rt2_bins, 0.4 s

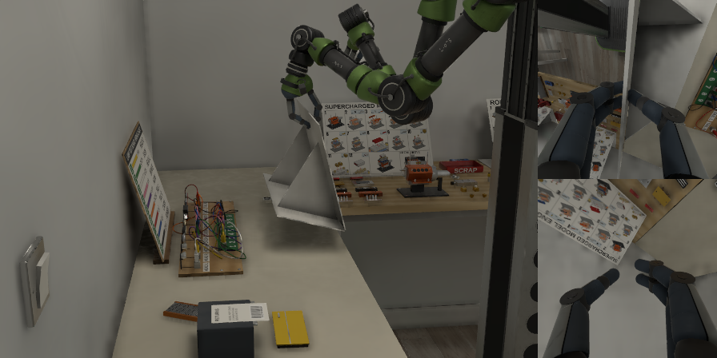R 238 -644 443, 8 -55 -83, 74 59 -31, 21, tips 0 -20 146, 12 18 146, -12 19 147. L 445 -221 329, -33 1 -94, 94 0 -33, 0, tips 0 7 144, 12 -8 146, -12 -8 146. Base. Camera 711 1642 709, -8 -96 -28, -100 8 -1

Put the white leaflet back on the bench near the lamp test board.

0 128 128 128 128 128 128 212 128 128 128 128 128 128 128 128 128 129 128 95 128 128 128 254 128 128 128 128 128 128 128 128 128 128 128 128
